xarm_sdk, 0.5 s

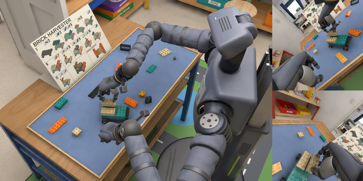R 519 33 862, -1 3 -100, 98 17 -1, 20, tips 15 24 124, 15 74 125, 7 44 67, -10 42 60, -21 41 54. L 424 241 881, 0 0 -100, -91 42 0, 9, tips 15 -30 124, 15 -64 126, 7 -44 74, -10 -41 66, -21 -39 59. Base. Camera 191 772 1859, 17 -63 -76, -97 -25 0
right.set_servo_cartesian([518.9, 32.8, 861.6, -179.6, -1.5, 100.0])
right.set_gripper_position(179)
right.move_thumb(15.2, 23.5, 124.3)
right.move_index(15.3, 73.6, 125.2)
right.move_middle(6.5, 43.8, 67.2)
right.move_ring(-9.9, 41.7, 60.2)
right.move_little(-21.1, 40.6, 54.3)
left.set_servo_cartesian([424.2, 241.5, 880.7, 180.0, 0.3, -115.1])
left.set_gripper_position(78)
left.move_thumb(15.0, -29.8, 124.3)
left.move_index(15.3, -63.6, 125.5)
left.move_middle(6.6, -43.7, 73.7)
left.move_ring(-9.7, -40.7, 66.0)
left.move_little(-21.0, -39.3, 59.4)
base.move(0.0, 0.0, 0.0)

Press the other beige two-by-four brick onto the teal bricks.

right.set_servo_cartesian([518.9, 34.2, 845.3, -179.6, -1.5, 100.0])
right.set_gripper_position(43)
right.move_thumb(15.7, 28.7, 123.2)
right.move_index(15.9, 68.6, 124.3)
right.move_middle(6.5, 43.8, 67.3)
right.move_ring(-10.0, 41.7, 60.2)
right.move_little(-20.6, 40.6, 54.3)
left.set_servo_cartesian([424.2, 241.7, 880.6, 180.0, 0.3, -115.2])
left.set_gripper_position(76)
left.move_thumb(15.0, -29.2, 124.5)
left.move_index(14.7, -64.2, 125.8)
left.move_middle(6.6, -43.6, 73.5)
left.move_ring(-9.7, -40.7, 66.1)
left.move_little(-20.7, -39.4, 59.5)
